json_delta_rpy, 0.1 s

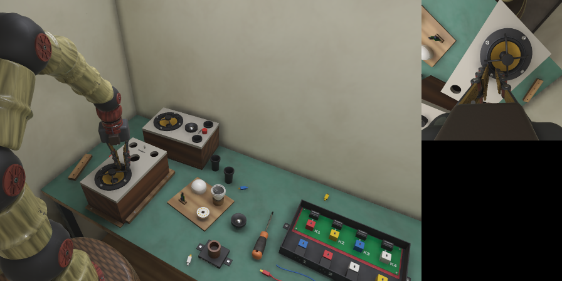R 433 259 155, 0 0 -100, -73 68 0, 17. Base. Camera -30 -477 954, 61 45 -65, 59 -81 0

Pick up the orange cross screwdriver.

{"arm": {"position": {"x": 2.3, "y": -1.8, "z": 9.7}, "rotation": {"roll": 1.5, "pitch": -3.6, "yaw": 3.3}, "grip": 0.42}}
